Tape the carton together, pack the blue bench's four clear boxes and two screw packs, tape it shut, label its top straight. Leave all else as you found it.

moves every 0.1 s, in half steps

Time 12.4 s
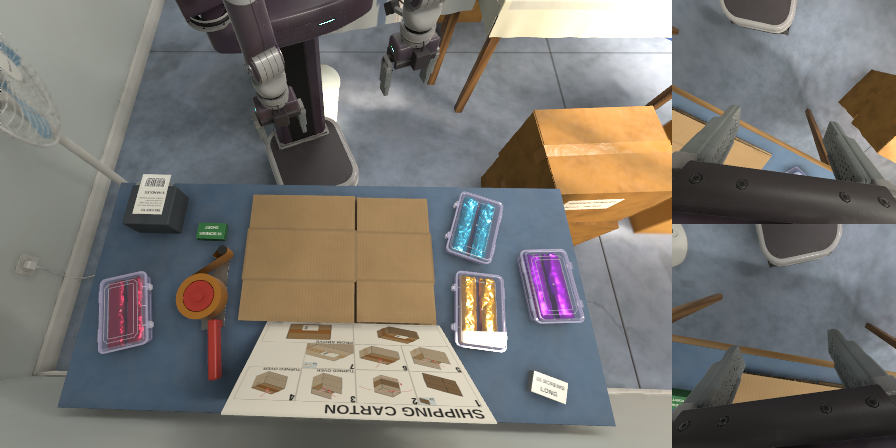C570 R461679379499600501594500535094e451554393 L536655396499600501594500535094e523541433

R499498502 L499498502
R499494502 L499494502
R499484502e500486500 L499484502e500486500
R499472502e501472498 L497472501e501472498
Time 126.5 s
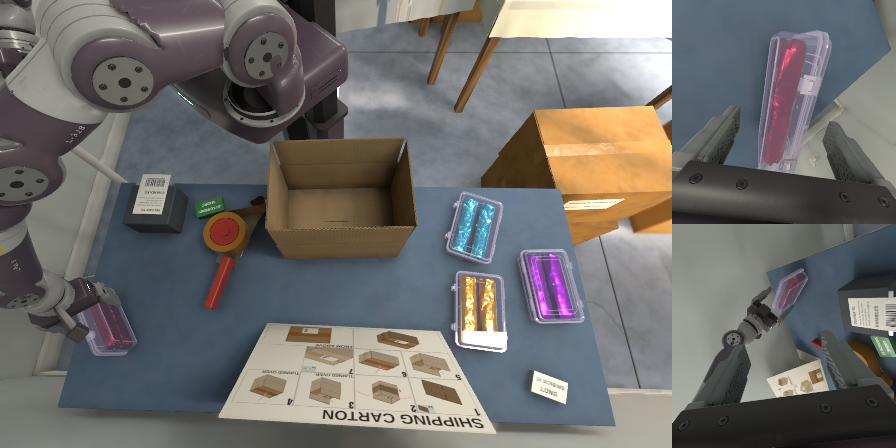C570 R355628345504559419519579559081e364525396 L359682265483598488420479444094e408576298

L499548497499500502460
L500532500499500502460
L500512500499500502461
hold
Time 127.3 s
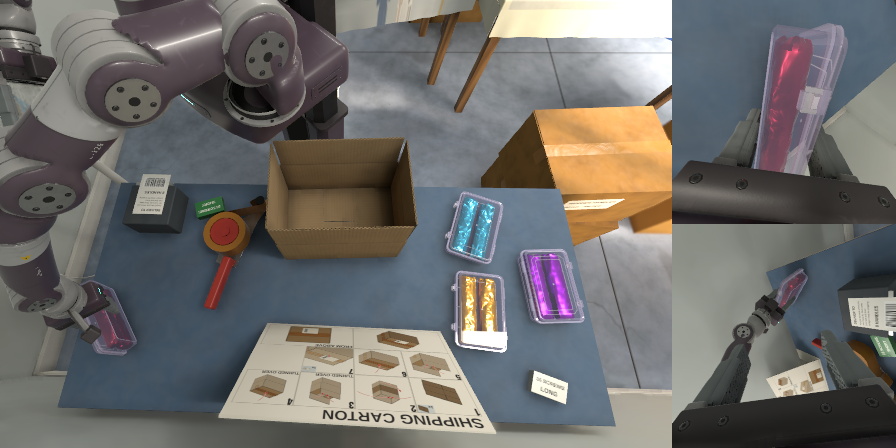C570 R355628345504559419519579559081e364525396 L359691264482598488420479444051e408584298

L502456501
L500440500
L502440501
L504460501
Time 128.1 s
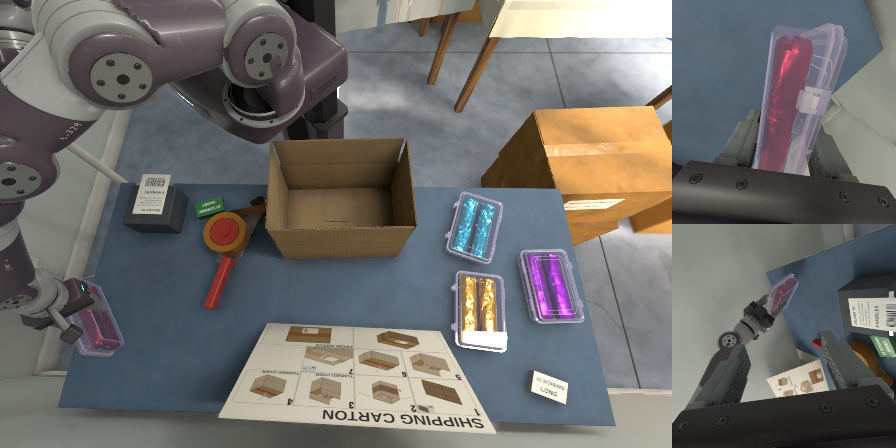C570 R355628345504559419519579559081e364525396 L359680264483598489421479442051e408572298

L538484556521450495500
L545480566526440492500
L543478566527438490500
L541476565525438490500
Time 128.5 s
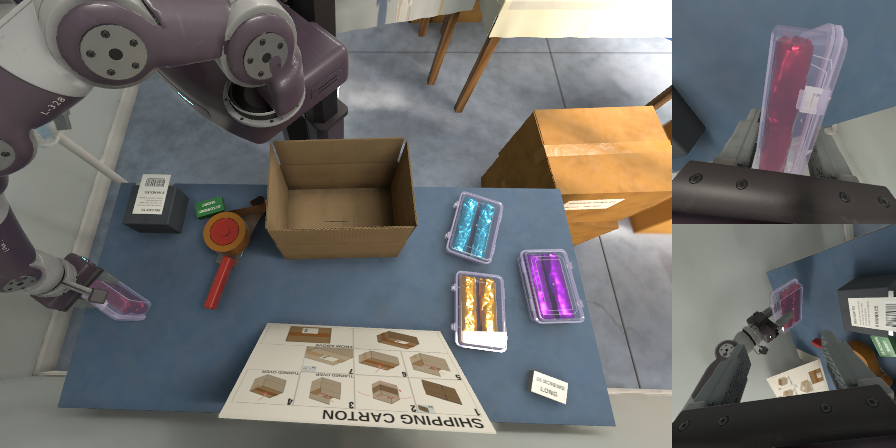C570 R355628345504559419519579559081e364525396 L367676276490600499449494414051e408564300

L542476563523436489500
L542474563521436488500
L540472563519436488500
L538470562518434485500
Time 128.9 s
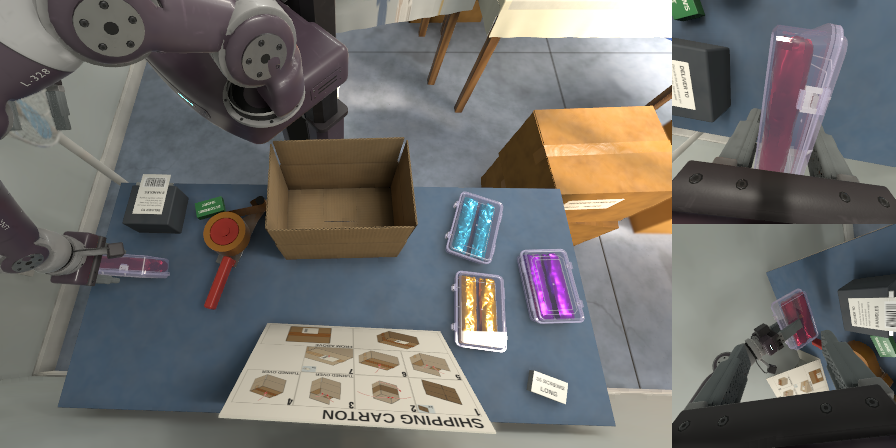C570 R355628345504559419519579559081e364525396 L376670291497599512500512401051e409555303

L538470560518434485500
L537470559517436483500
L534470554514440484500
L522480533508460488500
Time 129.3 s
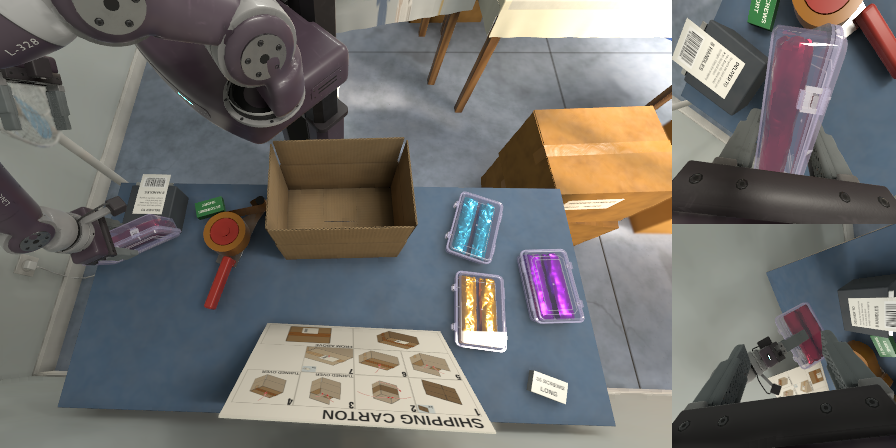C570 R355628345504559419519579559081e364525396 L382665301501598520541518410051e411548306

hold
L503498503
hold
B500500501
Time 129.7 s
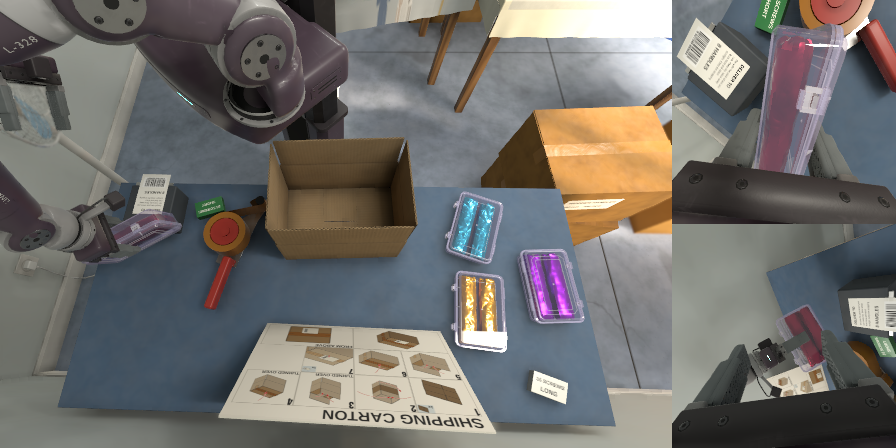C570 R355628345504559419519579559081e364525396 L383664303502598522547518414051e411547306

L502496501 B497498508
B492495520
B487491535
B483488549
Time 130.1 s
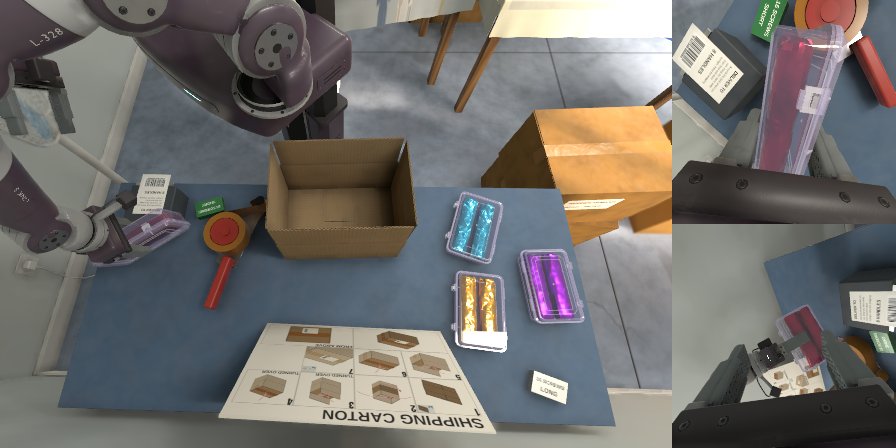C570 R359628343510559420515579560081e364525395 L391664302500597522553519417051e416547308

B479485560
B476483567
B474482571
B474482573
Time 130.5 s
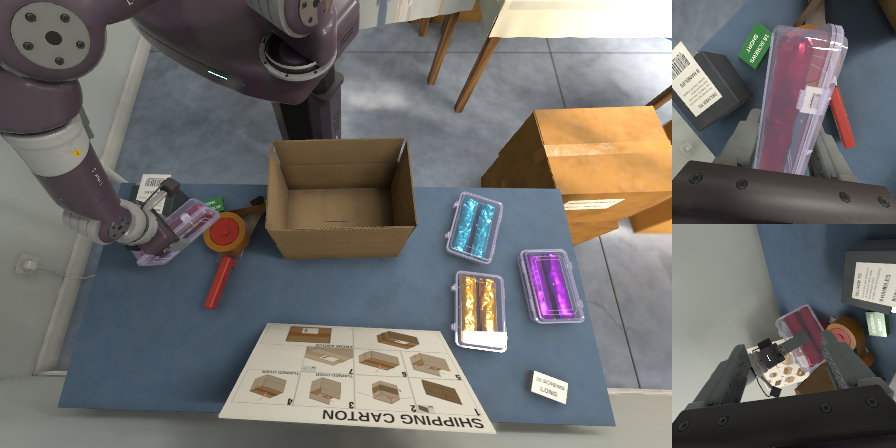C570 R372628339526559424502579562081e366525391 L411664306496598522569519430051e434547315

B475482571
B477483566
B480486557
B484489546
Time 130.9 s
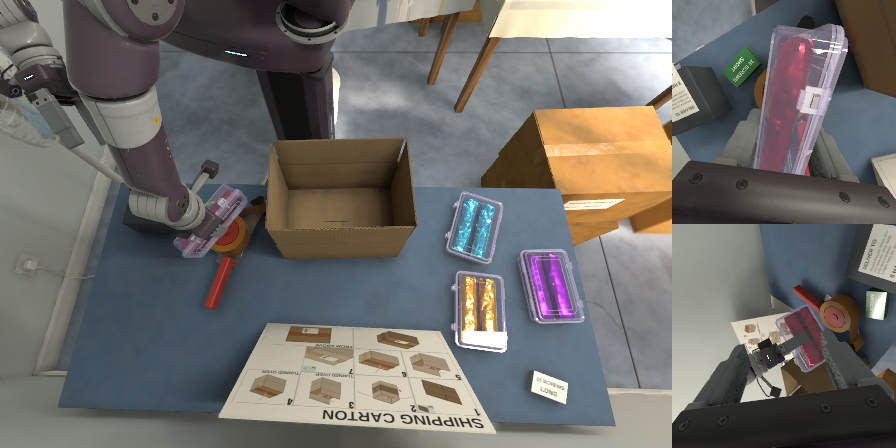C570 R384628337540559430491579561081e369525387 L429664312492598520581518444051e450547326

B488492532
B493496517
hold
hold
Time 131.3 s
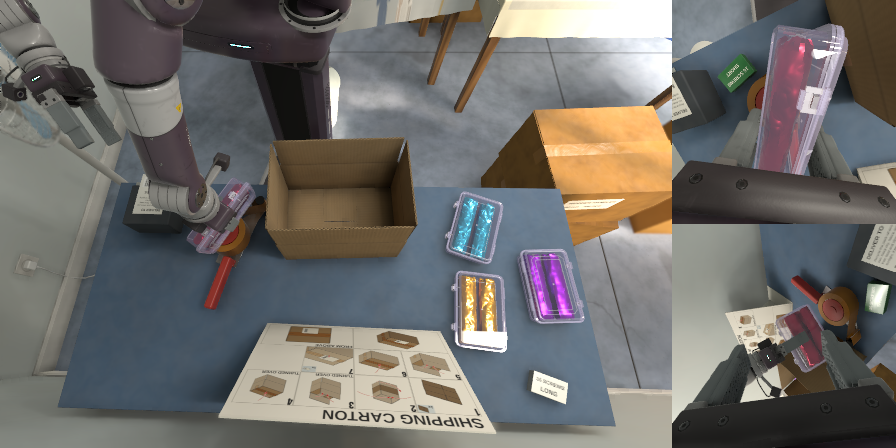C570 R387628337543559432488579561081e370525386 L433664314491598520583518448051e455547330

hold
hold
hold
hold
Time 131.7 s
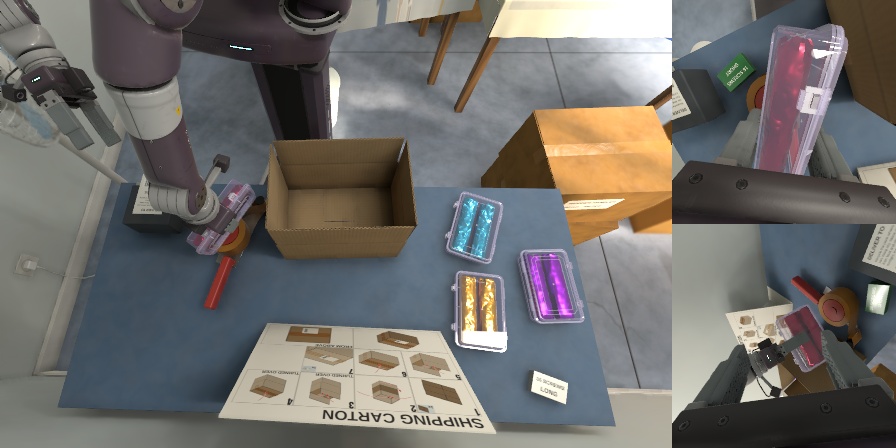C570 R387628337543559432488579561081e370525386 L433664314491598520583518448051e455547330

hold
hold
hold
L506446487497482503500
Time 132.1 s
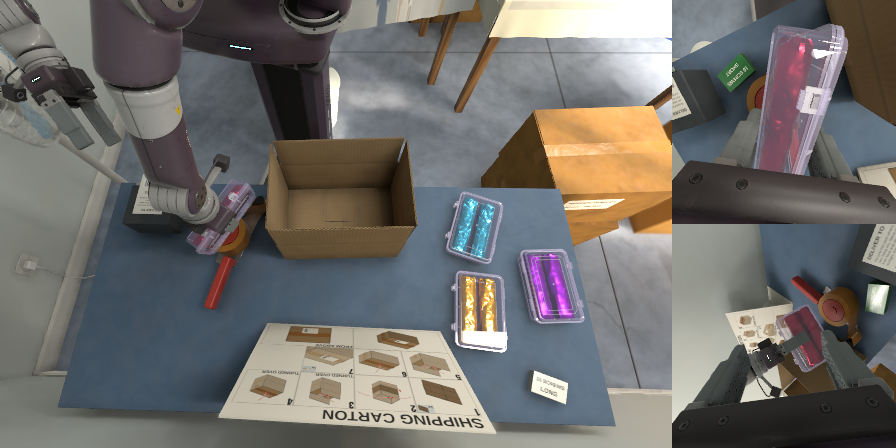C570 R387628337543559432488579561081e370525386 L433663314491598520584519449051e455547330

L513392475492462506500
L516372467488456509500
L516376465488456509500
L527386465490454509500
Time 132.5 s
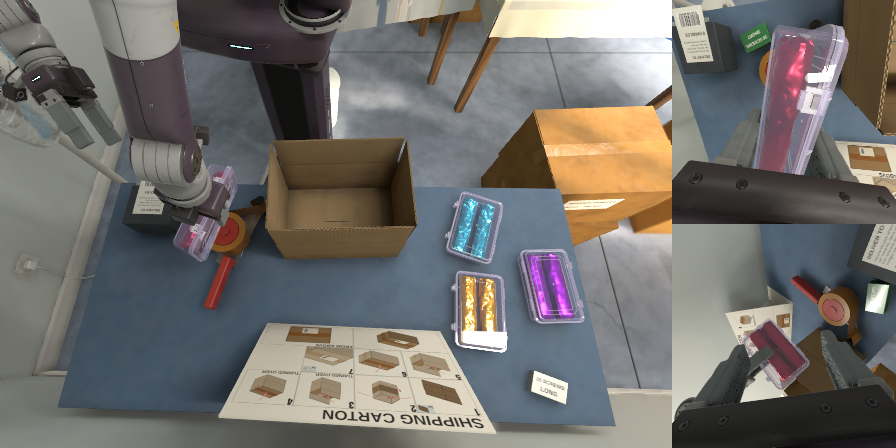C570 R387628337543559432488579561081e370525386 L435640307481598508594520473051e464528338

L541402468494450511500
L550424477501442509500
L552444491507434509500
L546460501516426510500
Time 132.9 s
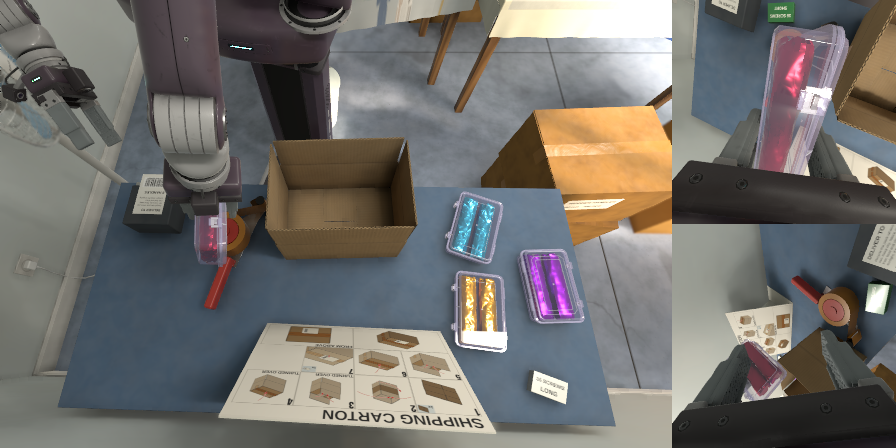C570 R387628337543559432488579561081e370525386 L445623302472596498594528521051e474516346

L542470508521422512500
L543478511524418510500
L544482513526416511500
L547484518528416512500
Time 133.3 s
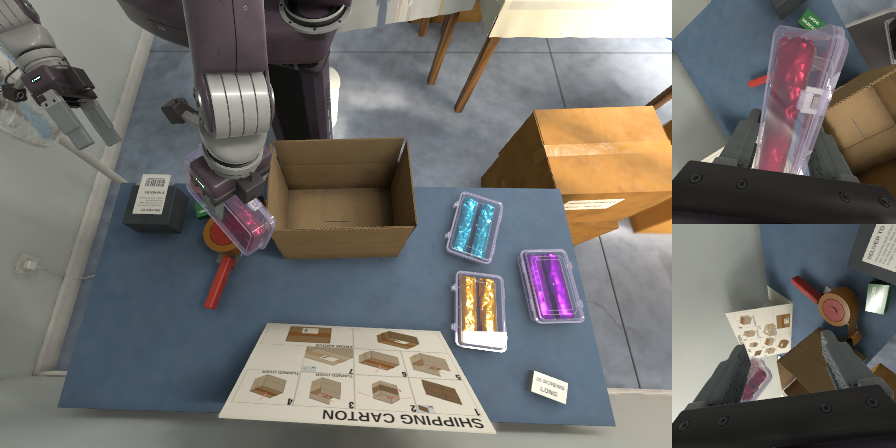C570 R387628337543559432488579561081e370525386 L454618304466594497561525575051e481512349

L549488523528416512500
L548490527530416512500
L545492528531416513500
L541492527531416513500
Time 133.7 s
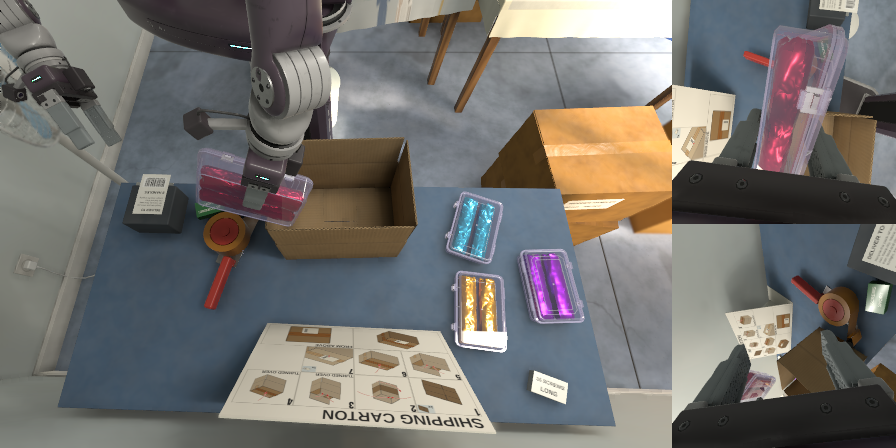C570 R387628337543559432488579561081e370525386 L463617308460592495509509599051e488509353

L535494527533418514500
L529496527533420516500
L525496526533420516500
L525498526535422514500
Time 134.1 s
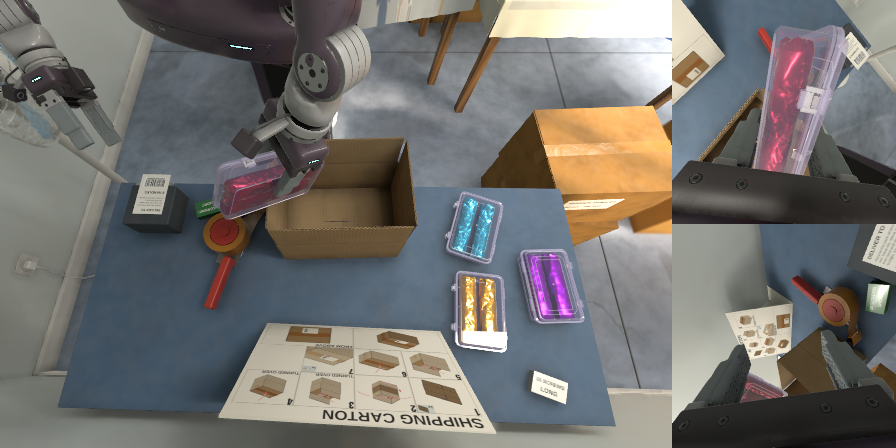C570 R387628337543559432488579561081e370525386 L470616313454589492451483585051e493507356

L525502532537424515500
L527518550543426517500
L529532569549426517500
L519542574553430518500
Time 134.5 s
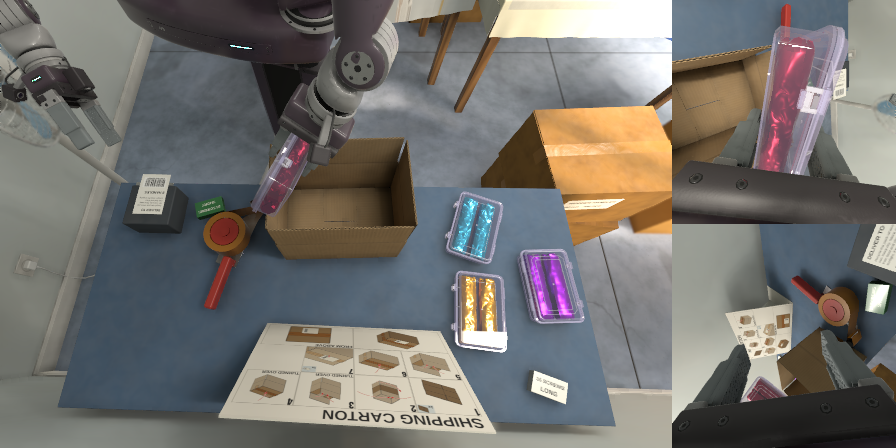C570 R387628337543559432488579561081e370525386 L476621324447585493418451528051e499508355

L506544568554440517500
L500528542535464510500
L499508515
hold
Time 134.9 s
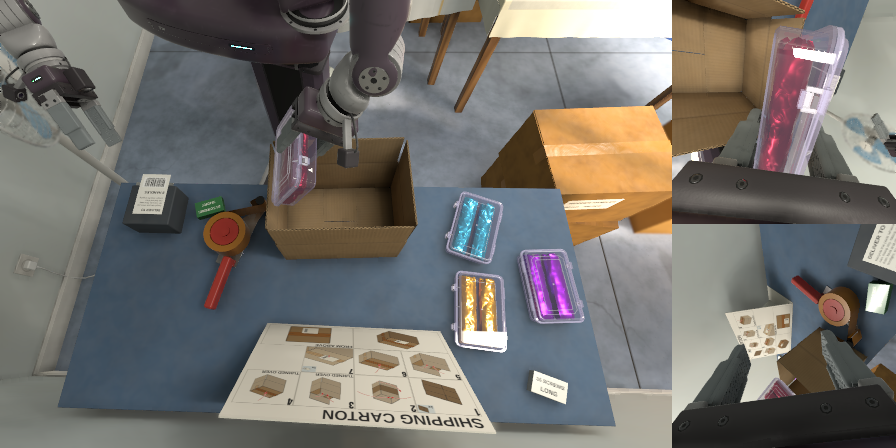C570 R388628337543559432488579561081e370525386 L477626331443582499418443498051e504512350

hold
hold
hold
L498524493499498502500
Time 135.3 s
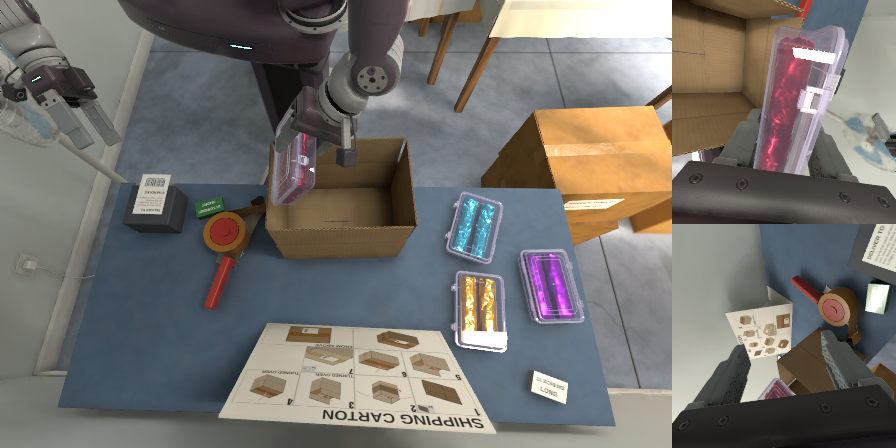C570 R387628337543559432488579561081e370525386 L477626331443582498418443499051e504512350

L496552488501496503500
L495576490
L498592495
L497600501
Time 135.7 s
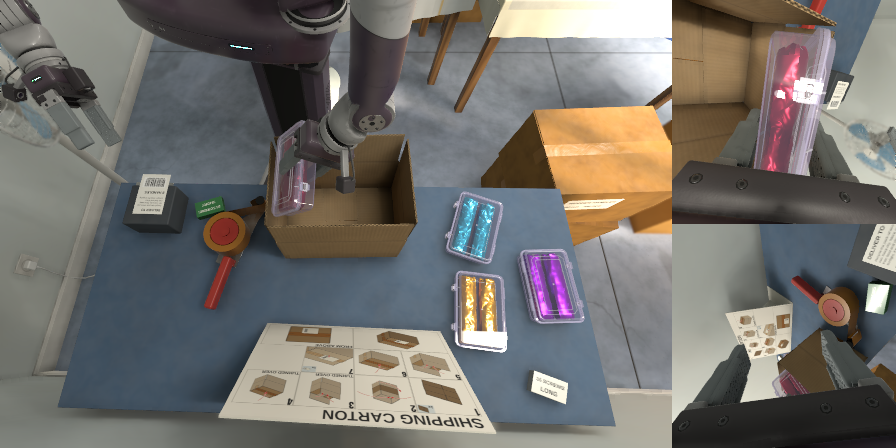C570 R387628337543559432488579561081e370525386 L475641329441581499419441496051e507526339

L499606504
L499606504
L499604504
L498604506
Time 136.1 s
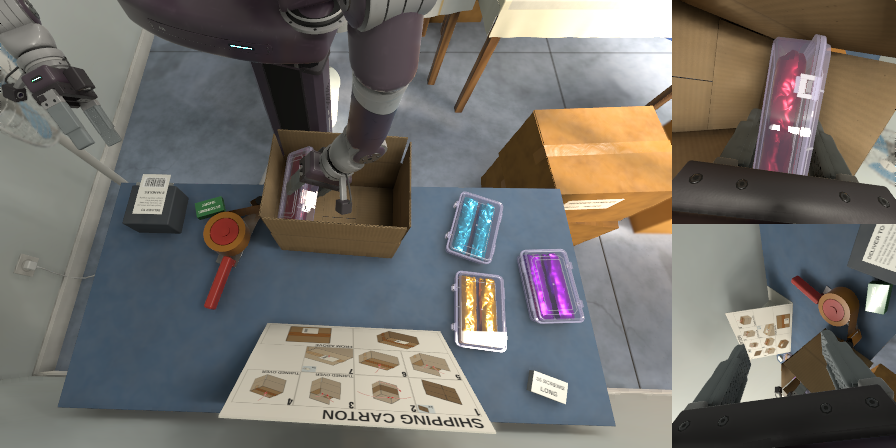C570 R387628337543559432488579561081e370525386 L475667328442581498419442497050e510548330

L499602504
L499594504
L497582503
L494560504
